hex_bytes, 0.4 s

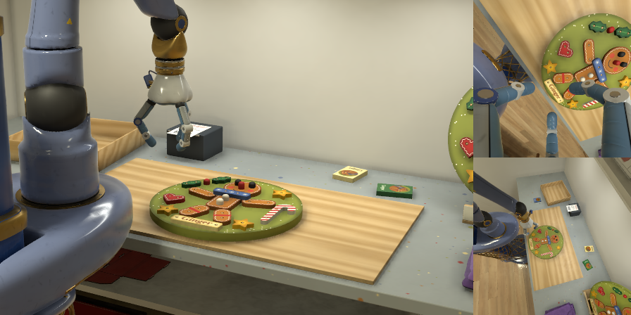R -129 463 1553, 0 100 1, 100 -1 9, 60, tips 0 -38 140, 33 19 140, -33 19 140. Base. Camera 650, 0 30 95, 100 -2 0

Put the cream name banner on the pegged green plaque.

80280178580080080094F800800800800800800800800800800800800
